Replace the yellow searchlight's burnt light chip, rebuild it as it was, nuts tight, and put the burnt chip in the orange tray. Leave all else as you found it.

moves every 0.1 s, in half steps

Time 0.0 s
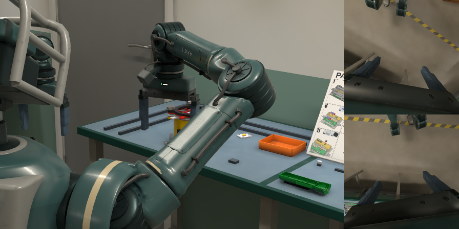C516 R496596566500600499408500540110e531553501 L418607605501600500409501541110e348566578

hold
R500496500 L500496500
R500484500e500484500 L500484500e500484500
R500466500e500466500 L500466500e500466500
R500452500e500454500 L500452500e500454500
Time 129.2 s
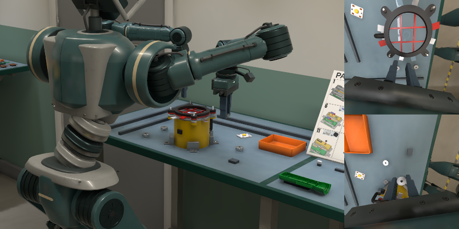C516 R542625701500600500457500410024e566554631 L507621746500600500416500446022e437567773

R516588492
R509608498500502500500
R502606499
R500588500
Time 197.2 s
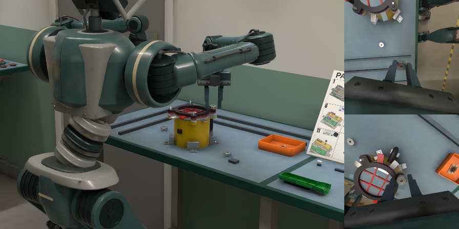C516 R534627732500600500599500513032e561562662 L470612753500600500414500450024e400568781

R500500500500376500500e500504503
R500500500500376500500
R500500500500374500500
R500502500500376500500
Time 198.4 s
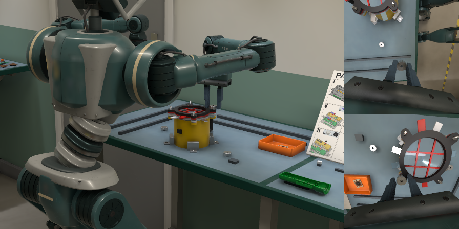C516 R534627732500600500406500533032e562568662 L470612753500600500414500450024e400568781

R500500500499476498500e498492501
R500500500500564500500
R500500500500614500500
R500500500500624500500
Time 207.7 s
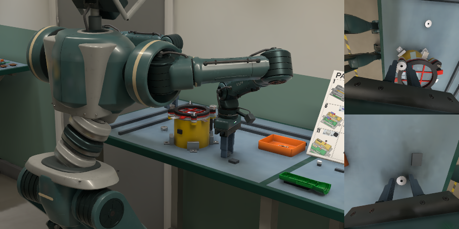C516 R544658699500600500452500412038e569571636 L499625729500600500585500553024e437575773

L501500502500618500500e502500499
L500500500500618503500
L500500500501618502500
L500500500500620500500
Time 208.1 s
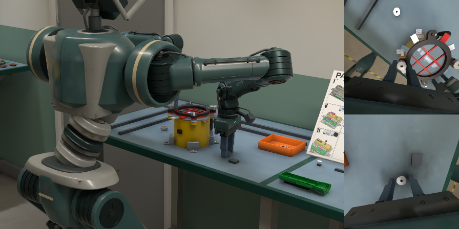C516 R544658700500600500452500412038e569571636 L499625730500600500596500470024e438575773

L502500499498620501500e502498499
L502502499498618501500
L502502499500620500500
L500502500500620500500
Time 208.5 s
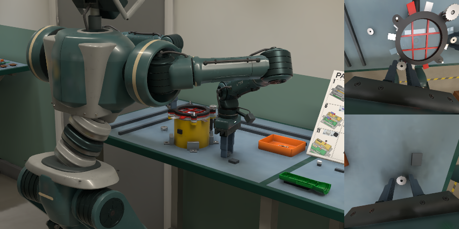C516 R544658700500600500452500412038e569570636 L499625730500600500540500408024e438575773

L500500500500620500500
L500500500500612500500e501500502
L500500500500570500500
L502500499500528500500
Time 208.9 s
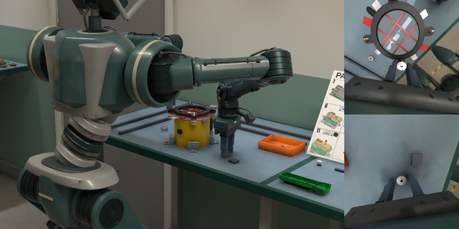C516 R544658699500600500452500412038e569571636 L499625730500600500469500405024e437576773

hold
hold
R500500500500500500462 L500500500500450500510
L500500500500400500507e501498502
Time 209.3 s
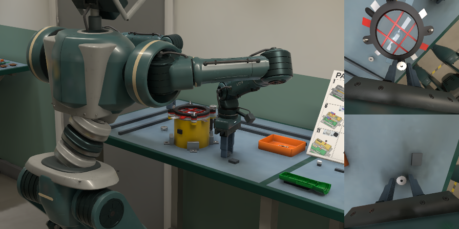C516 R544658700500600500452500412037e569571636 L499625730500600500469500405025e438576773

L500500500500376500500
L500500500500376500500e501496502
L500502500500376500500
L500500500502378499500
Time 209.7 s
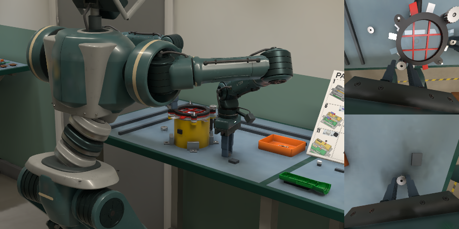C516 R544658700500600500452500412024e569570636 L499625729500600500553500415031e438575773

L500500500502376499500e496494501
R500496500 L500500500500376500500
R500476500 L500500500500376500500
R500456500500494500500e498492491 L500500500500376500500e500498500
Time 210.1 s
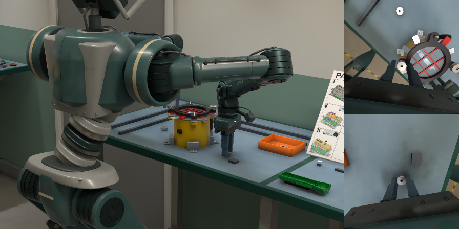C516 R544656699500600500452500412024e569570635 L499625730500600500600500500031e438575773

R500450500500470500500e498478486 L500500500502376499500
R500458500500440500500e498478488 L498500501500376500500
R500464500500420500500e498482491 L500500500500376500500
R500466500500412500500e498486494 L500500500500374500500
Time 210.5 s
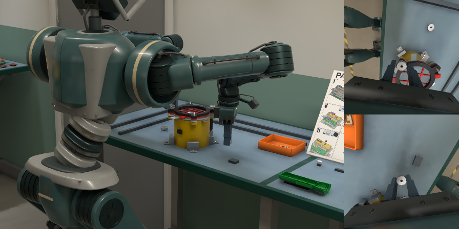C516 R544647700500600500488500401024e568566633 L499625730500600500563500578031e438574773

R500468500500408500500e498484494 L500500500502376499500
R500470500500406500500 L500500500502374499500
R500470500500406500500e497496497 L500500500499376498500e498494501
R500470500500408500500e499494493 L500500500499376498500
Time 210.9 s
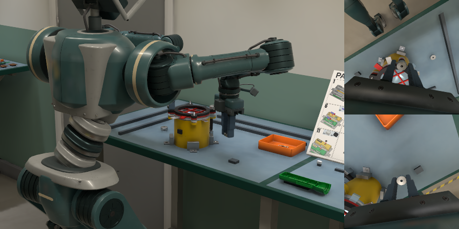C516 R544640699500600500552500414024e568563631 L499625729500600500478500598031e437574773

R500470500500408500500e498486494 L500500500500376500500
R500468500500406500500 L500500500500376500500
R500468500500406500500 L500500500500376500500
R501468502500406500500 L500500500502376499500
